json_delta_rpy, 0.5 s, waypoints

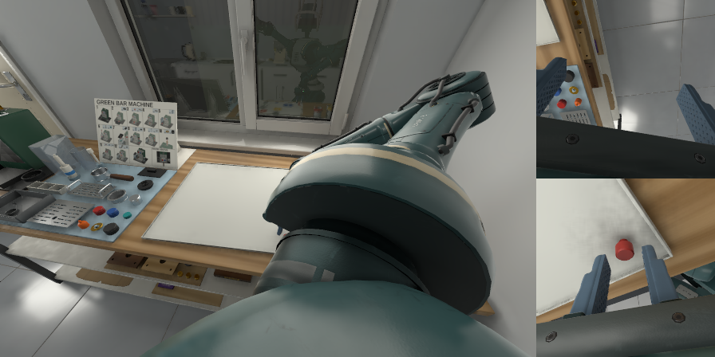R 178 -369 38, -1 36 -93, -100 -3 0, 33. L 480 31 352, 0 0 -100, 0 100 0, 110. Base. Head -60 40. Camera 72 -74 517, 38 -66 -64, -87 -50 0

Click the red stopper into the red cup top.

{"right": {"position": {"x": 0.0, "y": 0.0, "z": -7.5}, "rotation": {"roll": -0.1, "pitch": 0.0, "yaw": 0.0}, "grip": 0.07}, "left": {"position": {"x": -0.1, "y": 0.0, "z": 0.0}}, "base": {"forward": 0.2, "left": 0.4, "turn_left": 0.0}}
